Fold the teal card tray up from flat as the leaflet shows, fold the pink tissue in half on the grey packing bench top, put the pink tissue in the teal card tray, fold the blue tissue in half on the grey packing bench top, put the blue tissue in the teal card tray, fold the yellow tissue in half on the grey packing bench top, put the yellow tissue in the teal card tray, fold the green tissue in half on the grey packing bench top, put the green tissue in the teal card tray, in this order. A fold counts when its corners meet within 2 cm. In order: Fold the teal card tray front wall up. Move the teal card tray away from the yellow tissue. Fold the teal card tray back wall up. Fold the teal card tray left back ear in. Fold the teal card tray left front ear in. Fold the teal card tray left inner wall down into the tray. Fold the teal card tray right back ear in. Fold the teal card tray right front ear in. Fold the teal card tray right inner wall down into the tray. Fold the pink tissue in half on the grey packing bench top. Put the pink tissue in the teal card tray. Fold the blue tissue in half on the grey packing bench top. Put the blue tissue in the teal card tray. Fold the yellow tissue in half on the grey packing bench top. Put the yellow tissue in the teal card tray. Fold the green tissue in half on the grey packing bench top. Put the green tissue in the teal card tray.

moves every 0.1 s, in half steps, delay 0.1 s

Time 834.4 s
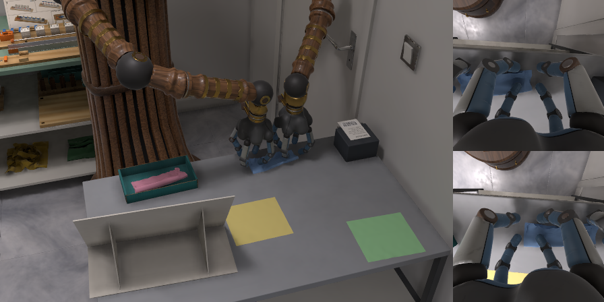C540 R516827632491599508589512457055t500463679i537500679m500538679r463500679e428720600 L553827645501599512543489590055t500537679i537500679m500463679r463500679e577704724

hold
R496500505 L498500504m500499500
R496500508 L496500508e499498496
R493500515e505498504 L495498513
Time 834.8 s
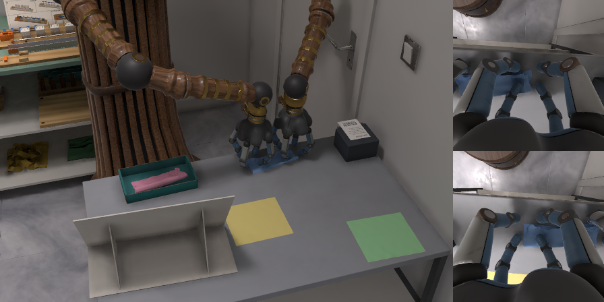C540 R516828632491599508590511457055t500463679i537500679m500537679r463500679e428721600 L553829645501599511543489590054t500537679i537500679m500463679r463500679e577705724

R492500520500502500500e505498504 L492498517500502500500
R491500523e502502503 L492498517
R491498523500502500500e502504503 L494498519502502499500m500499500
R490498521500502500500e505502504 L494498519502502499500
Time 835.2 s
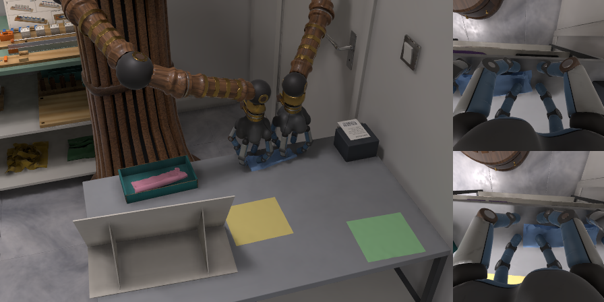C540 R515829636492599508589511456054t500463679i537500679m499537678r463500679e428720600 L552829648501599511544490589054t500537679i537500679m500463679r463500679e578704726

R490500521 L492498517500502500500
R491500523501502502500 L492498517500502500500
R491498523501504502500m501501501 L492498520500504500500
R492500520 L494500519
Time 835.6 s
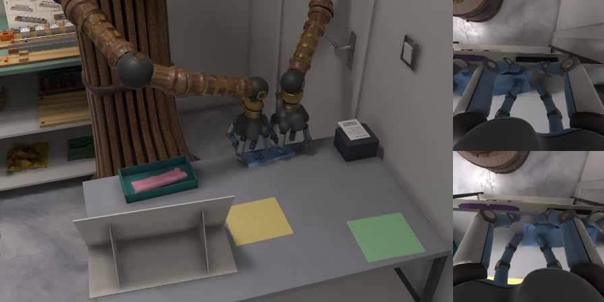C540 R514829640492599508588511455054t500463679i537500679m499537678r463500679e429720600 L551829652502599511545489589055t500537679i537500679m500462679r463500679e578703728

R492500520500502500500 L492498517
R491500523 L491498518500502500500
R491500523502502499500m501501501 L492498517
R491500523 L492498517502502499500
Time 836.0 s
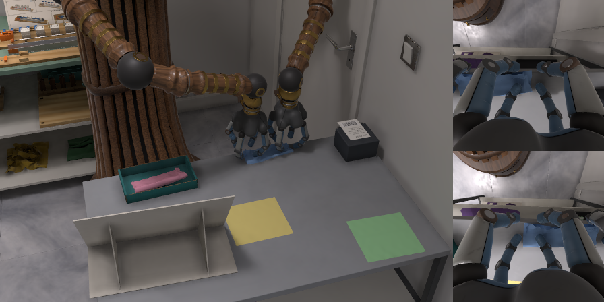C540 R513828645492599508588511453054t500463679i537500679m500537679r463500679e429720601 L550829656502599511547490588055t500537679i537500679m500463678r463500679e579702731

R490500521500502500500 L492498517502502499500
R491500516e509500506 L493500515500502500500
R494500512e505498504 L495500511
R497500507501500502500
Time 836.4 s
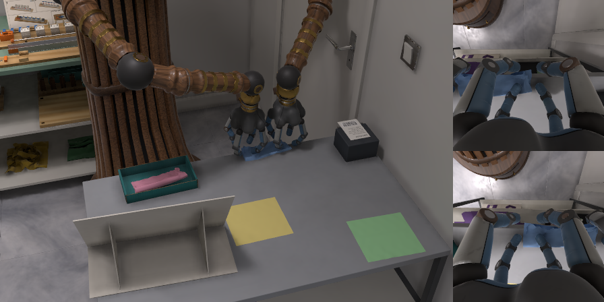C540 R511828649493599508587510452054t500463679i537500679m500537679r463500679e429720601 L549829660502599511548489587055t500537679i537500679m500463678r463500679e579702734

Lm500500501
Rm501501500
hold
hold
